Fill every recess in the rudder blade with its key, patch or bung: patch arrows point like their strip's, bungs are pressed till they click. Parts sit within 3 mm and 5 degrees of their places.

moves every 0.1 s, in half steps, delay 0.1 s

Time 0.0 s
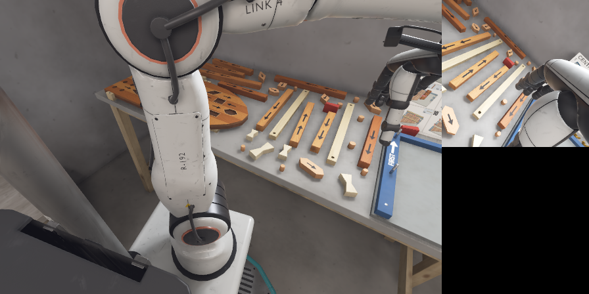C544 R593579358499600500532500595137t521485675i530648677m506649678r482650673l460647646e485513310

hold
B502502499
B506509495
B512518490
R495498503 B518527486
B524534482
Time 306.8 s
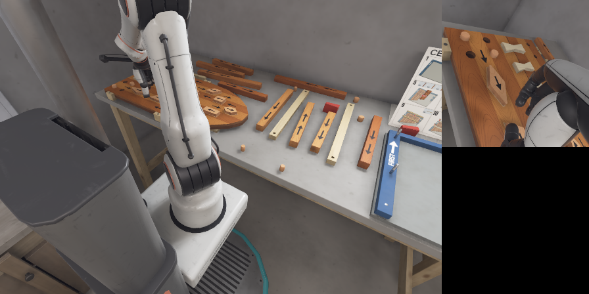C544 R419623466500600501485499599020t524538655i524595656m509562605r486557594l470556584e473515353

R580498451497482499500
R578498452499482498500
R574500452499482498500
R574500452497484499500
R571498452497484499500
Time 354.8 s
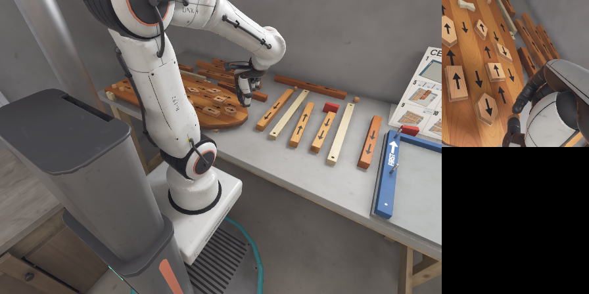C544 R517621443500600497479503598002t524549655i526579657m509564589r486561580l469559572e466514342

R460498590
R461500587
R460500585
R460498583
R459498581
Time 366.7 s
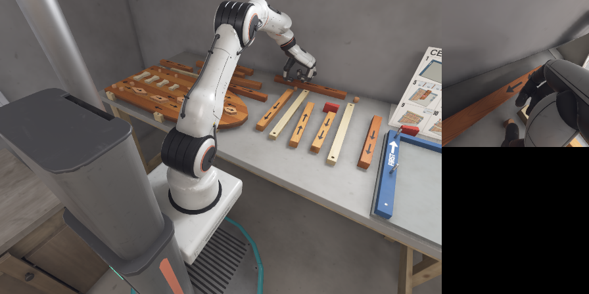C544 R590629499500600500599500488019t524538654i524595656m509562605r486557594l470555585e508541409

R500500488500492500500
hold
R500500496500498500500
hold
hold
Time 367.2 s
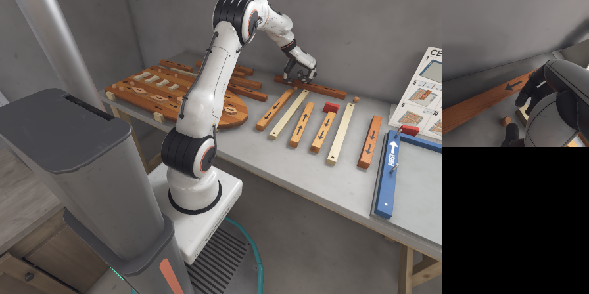C544 R590630497500600500600500494019t524538654i524595656m509562605r486557594l470555585e507538406

hold
R500500500t500506500i500496500
R500504500
R499508498i500496500
R501510497i500496500
R501508497
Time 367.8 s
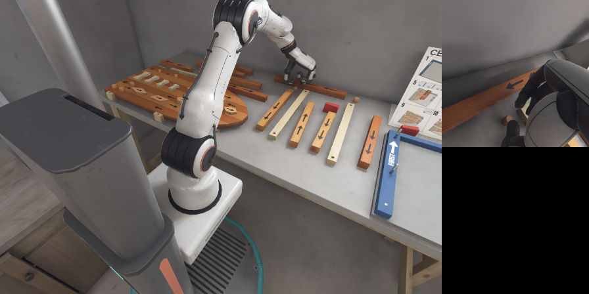C544 R590631497500600500600500494012t524544654i525591656m509562605r486557594l470555585e507539407

R501508497t500501500
R499508498t500500499i500498499r500501499
R500510500t500500501i500499500r500501500
R499508498t500501500i500498500
R499508498t501504499i501495499m500500496r499500497l500501497
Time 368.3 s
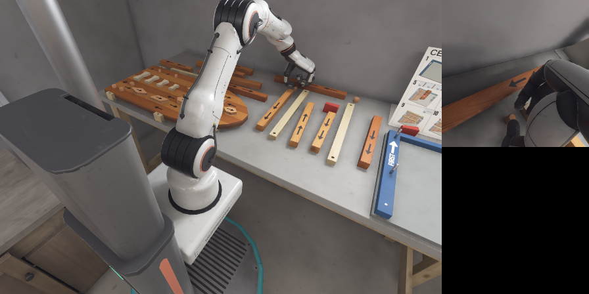C544 R590634497500600500600500494010t524544654i525589656m509562605r486557594l470555585e508539407

R499508498t500501499i500499499m499500500r499500500l501500500
R501508497t500499500i500501500m500500502r500500501l500500501
R501506497t500498501m500500503
hold
hold
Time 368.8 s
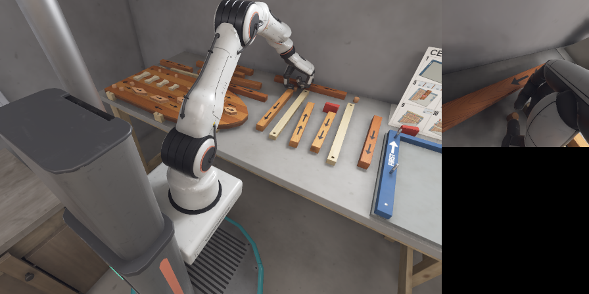C544 R590637497500600500600500494009t524545654i525588656m509562605r486557594l469556585e508540408

hold
Rt500506500i500496500
hold
Ri500495500
Rt500503500i501495500
hold
Rt500499499i500499499
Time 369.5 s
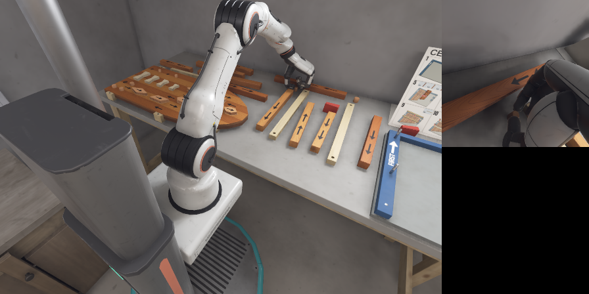C544 R590637497500600500600500494001t525551655i525584657m509562605r486557594l469556585e508540408

Rt500503497i500496497m500500496r500500497l501500497
Rt500501498i500498498m500499495r500500496
Rt500503499i500497499r500500496l501501496
Rm500500496r500501496l500501497
Rt501504499r500501496l500501497
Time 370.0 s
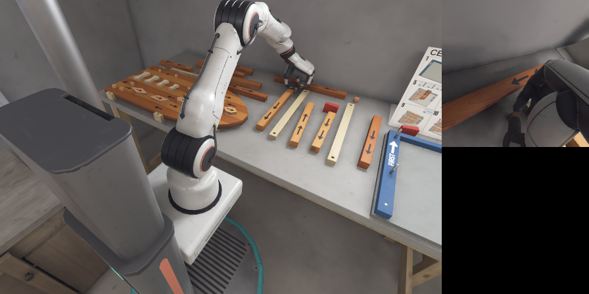C544 R590637497500600500600500494000t524551653i526582655m509561601r486557590l470556581e508540408

Rt501505499i501496499m500500496r500500496l500501497
Rt501503499i501497499m500500496r499501496l501501497
R499494498m500500496r499501496l500501497
R499486498t501504498i501496498m500500496r500501496l500501497
R499468498t500503499i500497499m500501496r500501497l500501497
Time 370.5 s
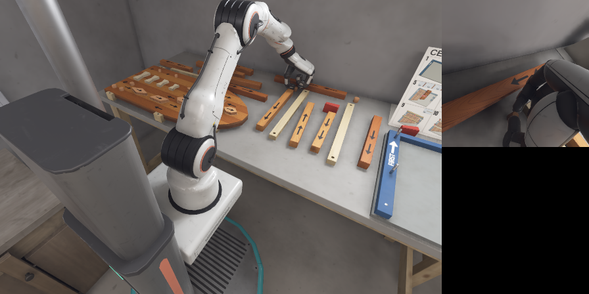C544 R590636497500600500600500494000t525551654i526582656m509561595r486559584l470558576e508540408

R497444499r500502498
R484434501500498500500m500502498
R460438504500496500500t501504498i501496498r499501499
R434458509498494501500
R413478516498492501500t501505498i501495498m500500499l500500499
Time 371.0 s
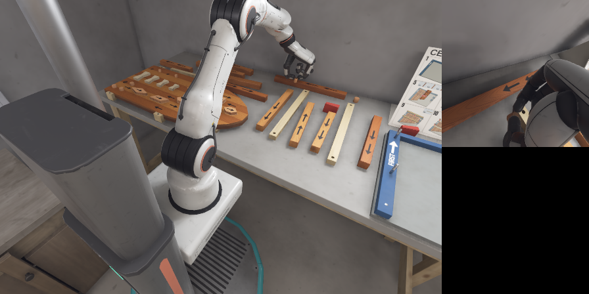C544 R586623498500600500600500496000t525551654i526582656m509563590r486560581l469559573e505536405

R398494518500490500500t501506498r500501499
R393500519500490500500t500505498
R395498518498490501500t500504498i500496498m500501499r500501499
R395498518499490503500t501505498
R393500519499490503500t501506497i501494497
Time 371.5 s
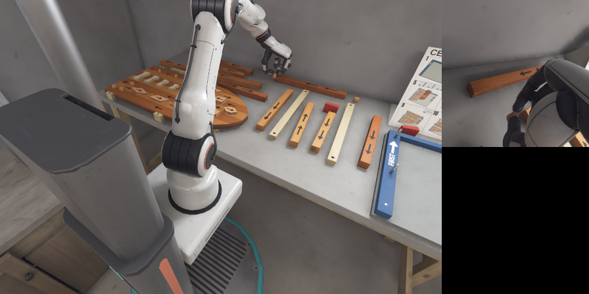C544 R560621503501600500600499505000t525551654i526582657m509564589r486561580l468559572e493530402

R395498518499490503500t501507497
R393498519499490503500t501508497i501493497
R395500518499492503500t501509496i501492496
R395498518501490502500
R395498518501490502500i502491496
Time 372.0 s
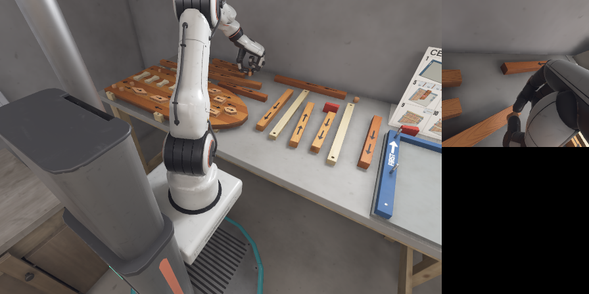C544 R533621508501600499599499513000t525551655i526582657m509564589r486561580l468559572e484528401

R395498518499490503500
R395500518499490503500
R395498518499490503500
R395496518499490503500
R395498518499490503500
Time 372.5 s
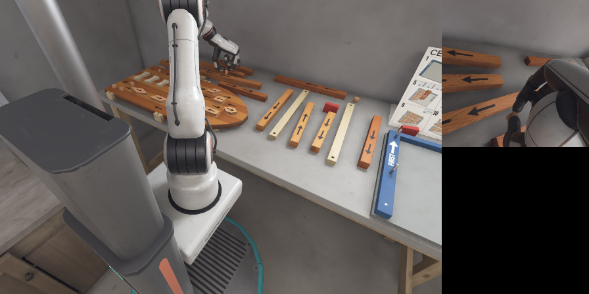C544 R501621515501600500597499522000t525551655i526582657m509564589r486561580l468559572e474529402

R395500518501490502500
R395498518501490502500
R398498518499490503500
R395498518499490503500
R397500517501490502500
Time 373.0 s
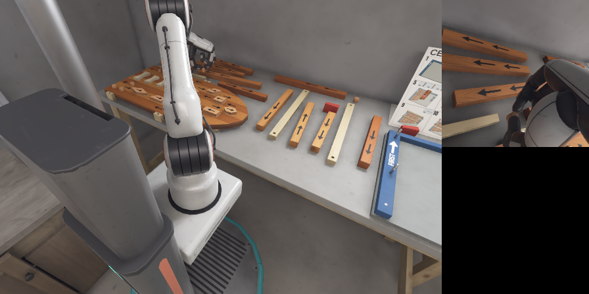C544 R472620521501600500595500531000t525551655i526582657m509564589r486561580l468559572e464533407

R395498518501490502500
R398498518501490502500
R396498519501490502500
R395500518501490502500
R407506515499490503500
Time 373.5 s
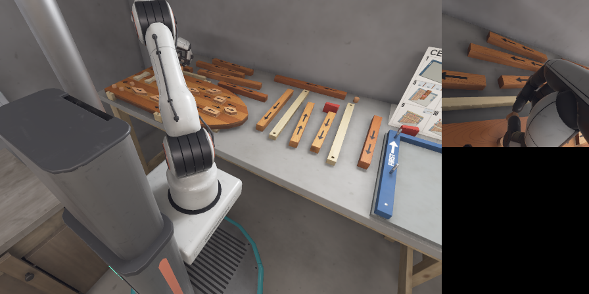C544 R443621527501600500592499540000t525551655i526582657m509564589r486561580l468559572e452542413

R427514512501492502500
R450518508501494502500
R476514504
R494508502
Rt502508497i501492496
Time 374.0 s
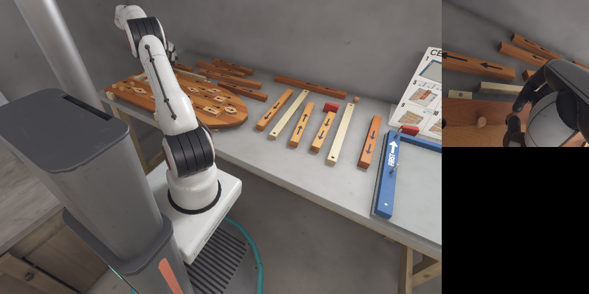C544 R425624530501600499589499545000t525551655i526582657m509564589r486561580l468559572e444552418

Rt501505498i500495497
Rt501504498i500496498
Rm500499501
hold
Rl501500501
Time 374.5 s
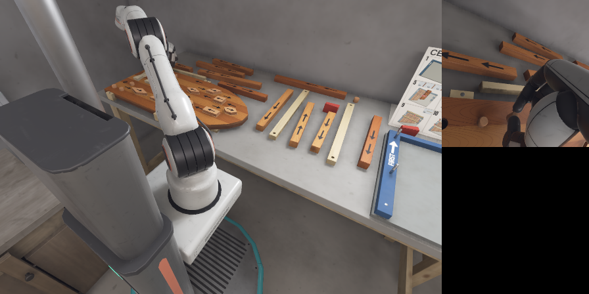C544 R425625530500600500589500545000t525551655i526582657m509564589r486561580l468559572e444552418

R502498496
hold
R503496498
hold
hold
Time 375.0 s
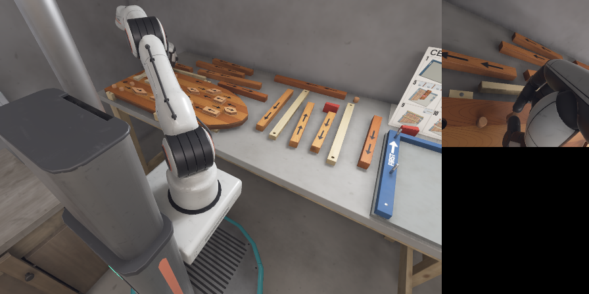C544 R425625530500600500589500545000t525551655i526582657m509563589r486561580l469559573e444551418

hold
R503500493
R503504491
R504504488
R502504489
R503504493
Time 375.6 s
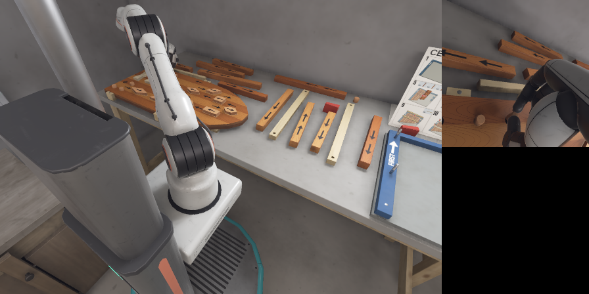C544 R426626529500600500589500545000t525551655i526582657m509563589r486561580l469559573e445550417

R502506496
R502504496
R501502497
R501502497
R501504497
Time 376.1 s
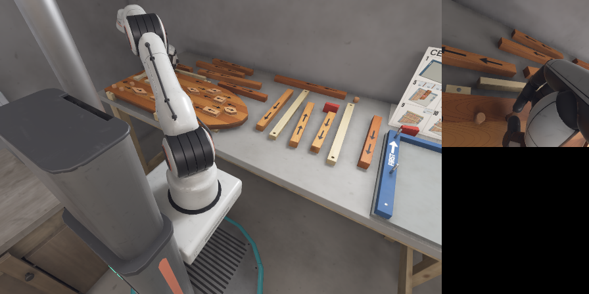C544 R426627528500600500589500545000t525551655i526582657m509563589r486561580l469559573e445549417

R501506497m500500501r500500501
Rt501505498i501495498r500499500
Rt501506498i501494497m500501500r500500499l501500500
Rt501507497i501493496
Rt501508497i502492496m500500499l500500499
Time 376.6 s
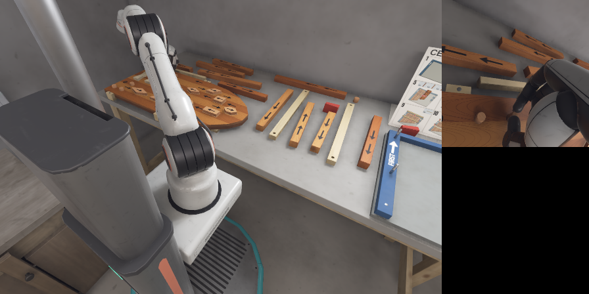C544 R426628528500600500589500545000t525551654i526581657m509564590r486561580l469559573e445549417

Rt501512494i502489494m500499500r499500500l501500500
R501504497t502519491i503482490m500499501r500500501l501500501
R501506497t503522489i504480488
R501510497m500501500r500500499l501500500
R501512497m500501499l500500499
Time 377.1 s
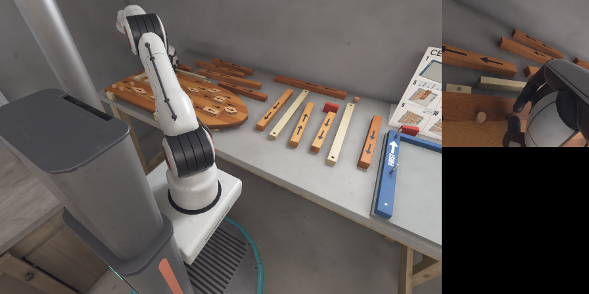C544 R426628528500600500589500545000t525551655i526581656m509563590r486561581l469559573e445549417

R501516497i504479488
R501516497
R500518496
R500520496
R500524496
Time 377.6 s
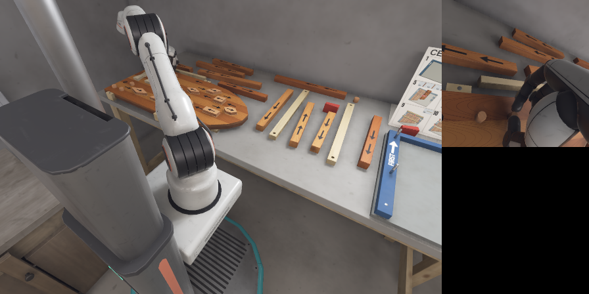C544 R426629528500600500589500545000t525551655i528581656m509564589r486561580l469559572e445549417

R500520496
R500522496
R500524496
hold
R500522496
R500516496
R501510497
R501502497
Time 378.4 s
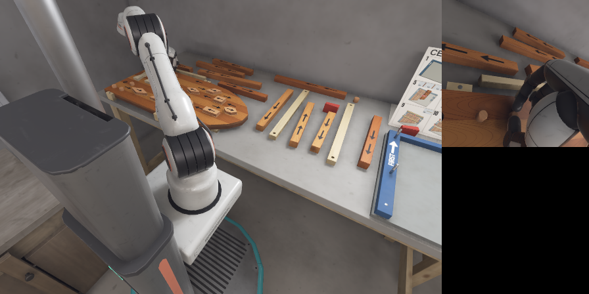C544 R426630528500600501589500545000t524552654i528582656m509564589r486561580l469559572e445549417

R502498499
R502498499
hold
Rt503522488r500501499
Rt503519489i502481489m500500499
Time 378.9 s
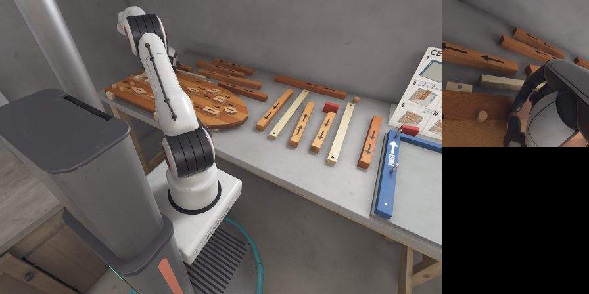C544 R426630528500600500589500545000t524552655i528581657m509564589r486561580l469559572e445550417

Rt502512494i501488494
R502498496t501503499i502497499m500500501r500499500
Rt501499500i502500500m500500501
Rt500498500i501502500
Rt500498500i501503500
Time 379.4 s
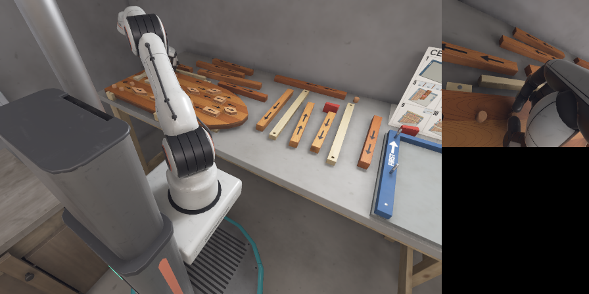C544 R426630528500600500589500545001t524551655i527581657m509564590r486560579l469559572e445549417

R501498497t500497500i501503500
R501494497t500494500i499506500m500499504r500499502l500499502
R501486497t499489501i497511500m500498509r500496505l502496504
R501476497t499487502i496512500m500498511r500498509l501498507
R503470498t499491501m500500508r500499506l501499505
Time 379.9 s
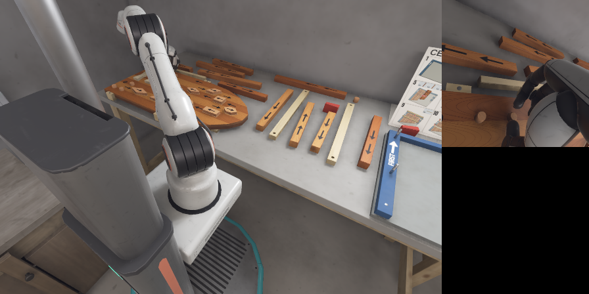C544 R426628528500600500589500545015t524541656i526592657m509562596r486557583l469556575e445549417

R513472494t500496499m500500506r500500503l500500503
R537482491t500500498m500500504r500500503l500500502
R563492483500502500500l501500502
R587498477r500500503l501500502
R602496474500502500500r500500503l501500502
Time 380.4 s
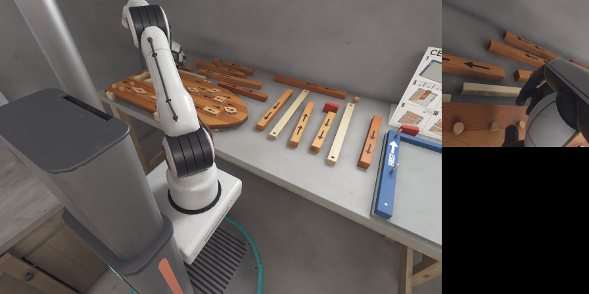C544 R436624526500600500590500545023t523535655i524597657m509562605r486557590l470556581e449544414

R608496471500502500500r500500503l500500503
R609498470500504500500
R608498471m500500501
R606498472
R609496473501504497500
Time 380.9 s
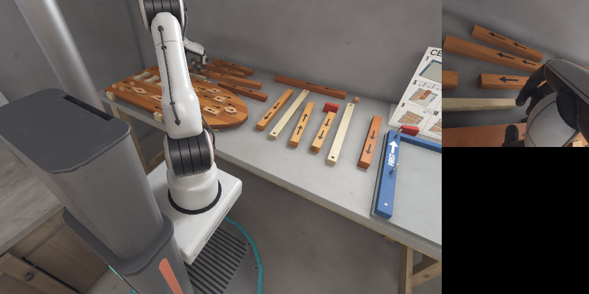C544 R465624519499600500590501543023t523535655i524597657m509562605r486557594l469556584e462531404

R609498473
R608498471
R608498471499504498500
R609496473
R609496473
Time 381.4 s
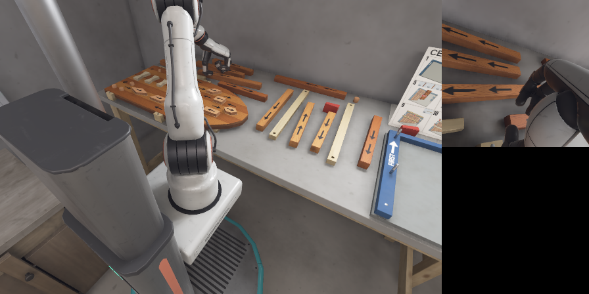C544 R495624511499600499591501541023t523535655i524597657m509562606r486557594l469556584e473525396

R609498470501504497500
R606498472
R608498471
R608496471501502497500
R608496471502504499500
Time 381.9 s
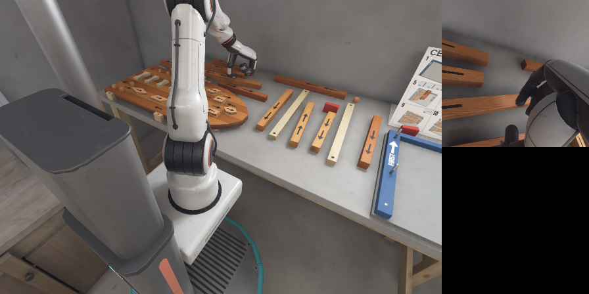C544 R525624504499600499592501539023t523535655i524597657m509562606r486557594l469556584e481522391

R609498473
R609498473501504497500
R609496473501504497500
R608498471
R608496471501502497500
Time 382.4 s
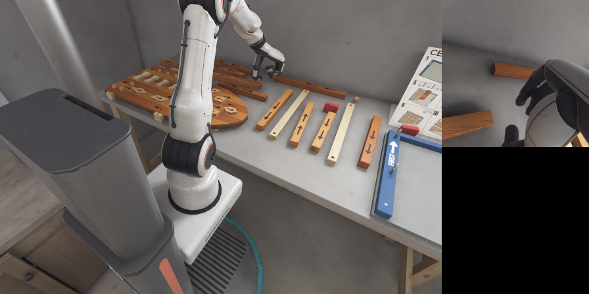C544 R554624497499600500593501537023t523535655i524597657m509562606r486557594l469556584e490522389

R606496472501504497500
R607498474
R607498474
R606498472501504497500
R609496473
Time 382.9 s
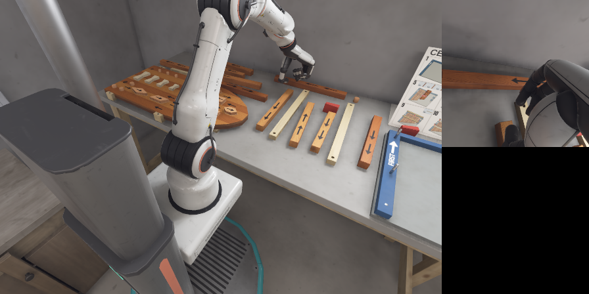C544 R584624489499600499594501535023t523535655i524597657m509562606r486557594l469556584e500525390

R607498474
R609496473502502499500
R606498472502504499500
R606498472501504497500
R605498475
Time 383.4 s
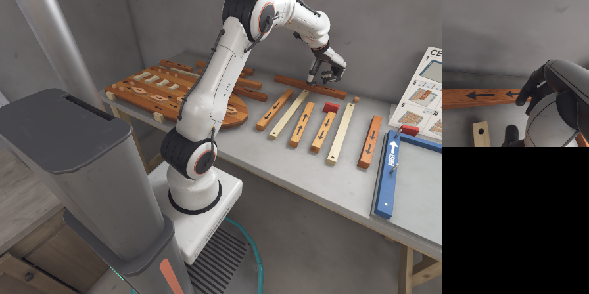C544 R613624482499600499595502532023t523535655i524597657m509562606r486557594l469556584e514532393

R605496475502502496500
R607498474502504496500
R607502474
R601508476501502497500
R582520480501502497500
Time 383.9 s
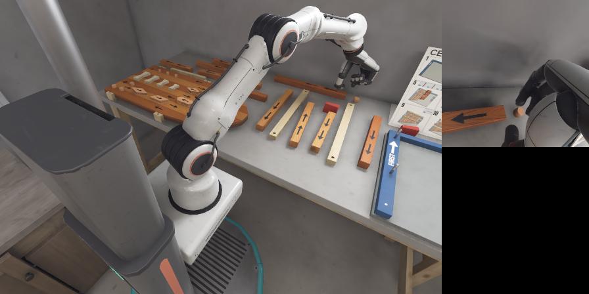C544 R643624474499600499595501531023t523535655i524597657m509562606r486557594l469556584e530546396

R560528485
R533524493
R513512499502502496500
hold
hold
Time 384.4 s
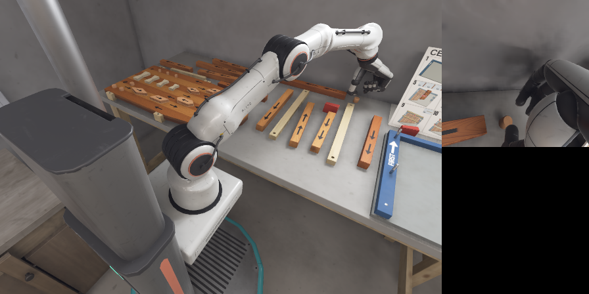C544 R655630471500600500596500529023t523535655i524597657m509562606r486557594l469556584e540558397

R496498500500500500500
hold
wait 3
R496496500
hold
hold
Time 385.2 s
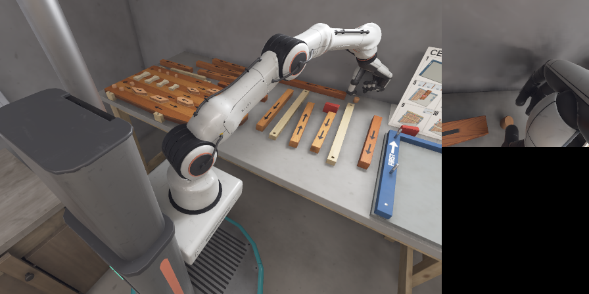C544 R654630472500600500596500529023t523535655i524597657m509562606r486557594l469556584e540558397

hold
R498506497t501504500i500495500
R498516494t501505500i500494500
R498522494t501505500i501494500
R498524497i501494500
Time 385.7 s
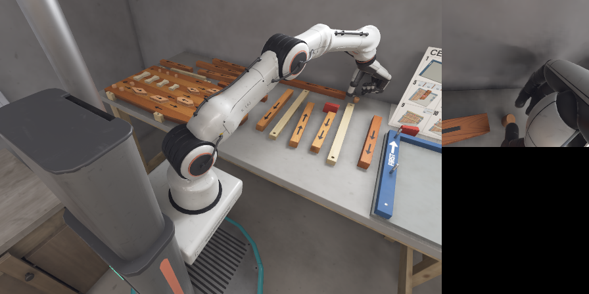C544 R654632471500600500596500529017t524539655i524593657m509562606r486557594l469556584e540558397

R497520499i501494500
R499512498t500502500i500494500
R499502498t500503500i500494500
R497500499t500504500i501494500
Rt500504500i501494500
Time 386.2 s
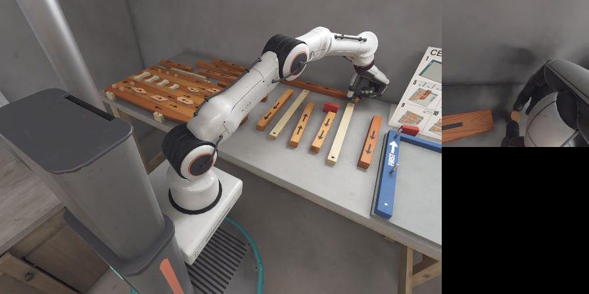C544 R654637471500600500596500529008t525543655i525584657m509562606r486557594l469556584e540558397

Rt500501500i500499499
Rt500502498i500497497m500500499r500500499
Rt500503498i500496497m500500496r500500497l501500497
R499498498t501504499i501495499m500499495r500500496
Ri501495499m500500495r500500496l501501496
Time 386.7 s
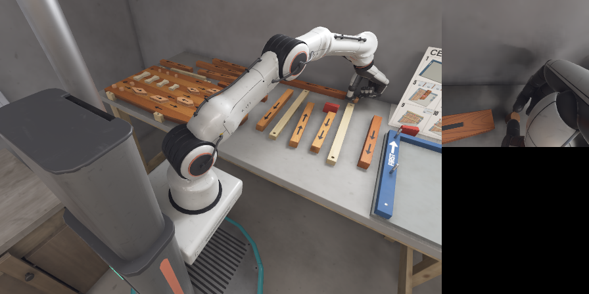C544 R654637471500600500596500529006t524545654i526581656m509562603r486557592l470556582e540558397

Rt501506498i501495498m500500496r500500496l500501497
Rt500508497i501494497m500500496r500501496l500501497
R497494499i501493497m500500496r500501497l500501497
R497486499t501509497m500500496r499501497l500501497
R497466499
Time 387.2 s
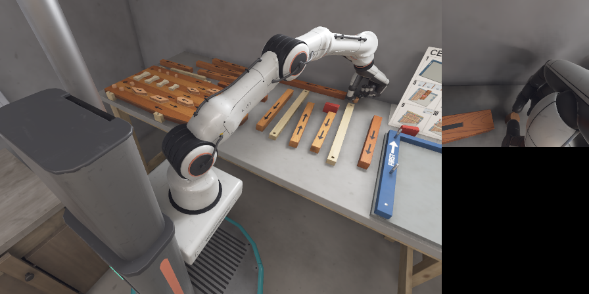C544 R654636471500600500596500529006t524545655i526581657m509562597r486558586l470557578e540558397

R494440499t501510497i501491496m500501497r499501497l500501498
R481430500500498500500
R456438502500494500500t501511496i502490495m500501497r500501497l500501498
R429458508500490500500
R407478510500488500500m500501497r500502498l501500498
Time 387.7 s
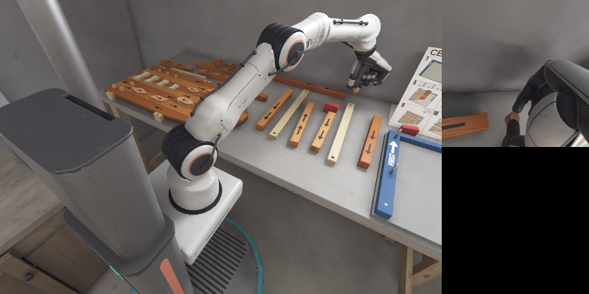C544 R650623472500600500595500531006t524545655i526581658m509563592r485559582l469559575e536551395

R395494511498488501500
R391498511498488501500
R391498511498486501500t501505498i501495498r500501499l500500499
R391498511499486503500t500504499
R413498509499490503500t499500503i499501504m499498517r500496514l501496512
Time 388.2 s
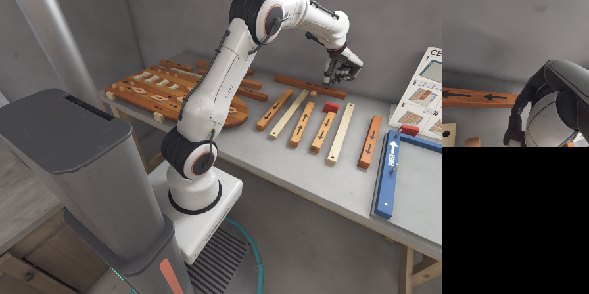C544 R619620476502600500590499544000t525555652i527572653m509564589r486561580l469559572e518532389

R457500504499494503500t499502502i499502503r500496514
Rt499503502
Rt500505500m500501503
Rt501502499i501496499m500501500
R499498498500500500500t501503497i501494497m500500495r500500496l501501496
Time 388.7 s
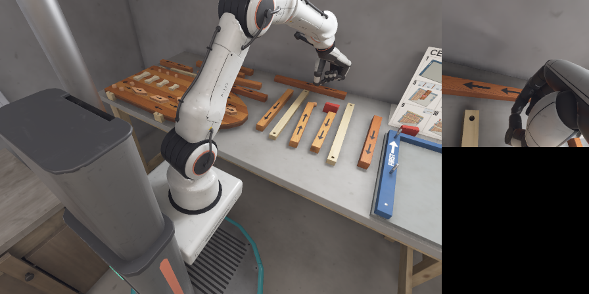C544 R611621477500600500588500547000t524557655i526575657m509561605r486557594l470555584e512528387

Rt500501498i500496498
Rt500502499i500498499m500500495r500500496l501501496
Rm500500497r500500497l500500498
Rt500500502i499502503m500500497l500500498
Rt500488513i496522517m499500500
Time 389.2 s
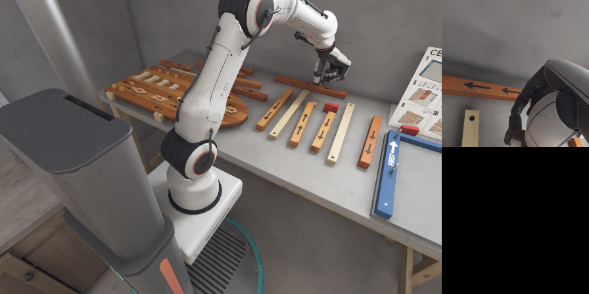C544 R611621477501600500588500547000t524556655i527573657m509562599r486557588l470556579e512528387

Rt497460523i493550523m499500503r500500502l500500501
Rt496441518i495561514m500501505r500500503l500500502
Rt498447506i499549500m500500503l500499505
Ri502525496m500500504r500500503l501499504
Rt501488498r500500503
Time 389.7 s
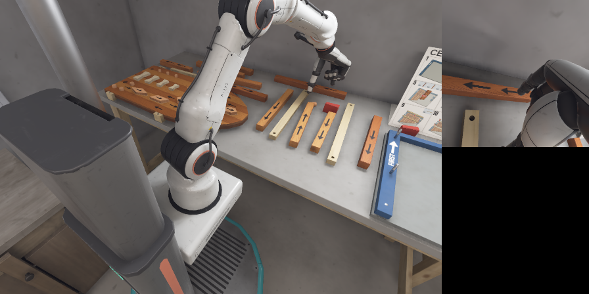C544 R611621477501600500588500547089t521493677i520644677m509562602r486557591l469555582e512528387

Rt500495499l501500501
Rt500503501i500499501
R498498497500502500500t500510501i500494502
R497498495500504500500t500514501i500489502r500500501
R496498493500510500500t500511499i500485501
R492496488502518499500t500509499i500488500
